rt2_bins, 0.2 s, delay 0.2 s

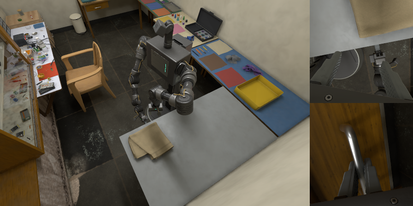R 438 189 651, 18 91 -37, -7 -37 -93, 12. L 394 250 962, 0 0 -100, 80 -60 0, 66. Base. Camera 815 719 2038, -37 -42 -83, -76 65 1

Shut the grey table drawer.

0 129 131 128 128 128 128 255 128 128 128 128 128 128 101 128 128 128
